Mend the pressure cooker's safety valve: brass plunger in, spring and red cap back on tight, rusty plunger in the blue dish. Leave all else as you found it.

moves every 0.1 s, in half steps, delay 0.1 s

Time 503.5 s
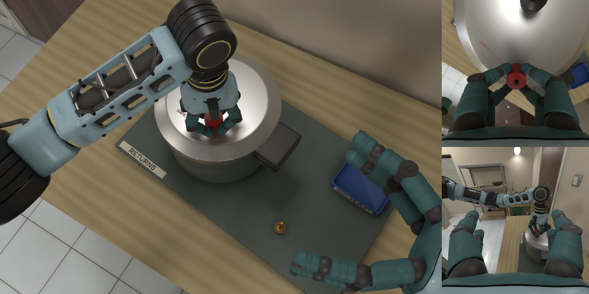C566 R522593277414507551551504586112t519434631i519566631m481566631r481434631e542637196 L489650329500600500598500519010t519514631i519488631m481492631r481508631e425612291

Lt500488495i500520491m500518491r500483490
Lt500491496i500517492m500515492r500485492
Lt500493498i500513494m500510495r500489495
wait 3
Lt500495498i500510496m500507497r500491496
Lt500498499i500503499m500502499r500497499
Lt500501500i500499500m500499500r500501500
Lt500503500i500497500m500497500r500503500
Lt500505500i500496500m500496500r500505500
hold
hold
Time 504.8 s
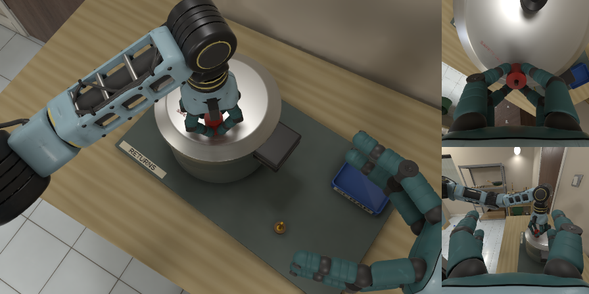C566 R522593277414507551551504586112t519434631i519566631m481566631r481434631e542637196 L489650329500600500598500519017t519518631i519485631m481490631r481512631e425612291

Lt500498500
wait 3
Lr500501499
Lt499496501i500506500m500504501r500495500
hold
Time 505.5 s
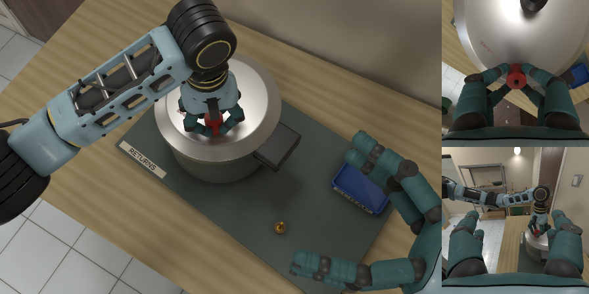C566 R522593277414507551551504586112t519434631i519566631m481566631r481434631e542637196 L489650329500600500598500519015t519516631i519484631m481489631r481513631e425612291

Lt499495500i500506500m500504500
Lt500501499i500501499m500500499r500494499
Lm500500499r500493499
Lt500497499i500503499m500503499r500497499
Lt500492498i500510496m500510496r500492496
Lt500489497i500516494m500515494r500487494
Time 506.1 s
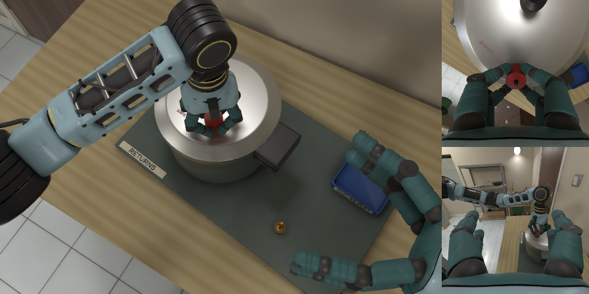C566 R522593277414507551551504586112t519434631i519566631m481566631r481434631e542637196 L489650329500600500598500519011t519514631i519487631m481491631r481510632e425612291

Lr500487494
hold
Lm500511495
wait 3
Lt499493497i500510496m500508496r500491496
Lt500498499i500504499m500503499r500497499
Lt500501500i500499500m500499500r500501500
Lt500503500i500497500m500497500r500503500
Lt500505500i500495500m500495500r500505500
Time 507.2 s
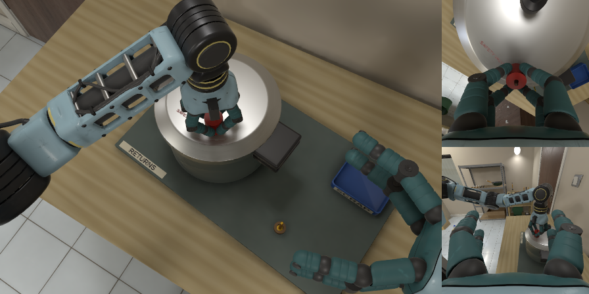C566 R522593277414507551551504586112t519434631i519566631m481566631r481434631e542637196 L489650329500600500598500519012t519515631i519486632m481491631r481510631e425612291

Lt500506500i500494500m500490500r500509500
Lt499505500i500496500m500491500r500510500
Lt499500500i500499499m500495500r500508499
Lr500502500
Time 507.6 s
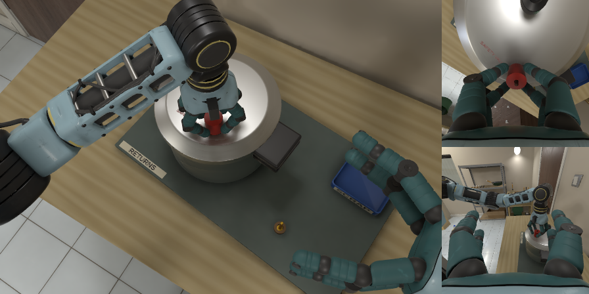C566 R522593277414507551551504586112t519434631i519566631m481566631r481434631e542637196 L489650329500600500598500519023t519520631i519482631m481482631r481520631e425612291

Lr500499500
Lt500499500r500498500
Lr500498500
Lt500495500i500504500m500505500r500495500
Lr500495500
Lt500495500m500505500r500495500
